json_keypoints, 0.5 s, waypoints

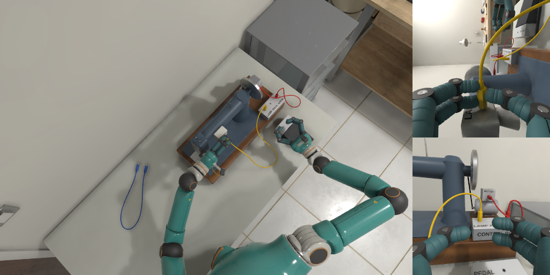R 455 -498 936, 100 8 0, 8 -99 11, 27, tips 0 -23 129, 12 22 130, -12 22 130. L 505 -253 1024, 23 -97 -5, 7 6 -100, 5, tips 0 13 129, 12 -9 130, -12 -10 130. Base. Camera 182 -13 2295, 28 -13 -95, -56 -83 -6
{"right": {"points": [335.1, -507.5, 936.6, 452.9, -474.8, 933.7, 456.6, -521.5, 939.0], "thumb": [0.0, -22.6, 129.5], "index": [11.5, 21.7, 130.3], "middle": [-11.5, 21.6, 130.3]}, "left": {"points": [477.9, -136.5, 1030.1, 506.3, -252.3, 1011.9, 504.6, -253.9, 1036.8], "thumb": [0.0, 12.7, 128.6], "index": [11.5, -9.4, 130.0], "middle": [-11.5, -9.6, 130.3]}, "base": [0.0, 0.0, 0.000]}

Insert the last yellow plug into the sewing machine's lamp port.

{"right": {"points": [337.3, -507.1, 936.0, 455.1, -474.3, 932.9, 458.8, -521.1, 938.2], "thumb": [0.0, -22.9, 129.5], "index": [11.5, 22.5, 130.2], "middle": [-11.5, 22.3, 130.2]}, "left": {"points": [480.3, -134.7, 1029.4, 508.3, -250.7, 1013.6, 506.9, -252.0, 1033.5], "thumb": [0.0, -0.6, 119.9], "index": [11.5, 2.8, 123.0], "middle": [-11.5, 3.0, 123.1]}, "base": [0.2, 0.0, 0.000]}
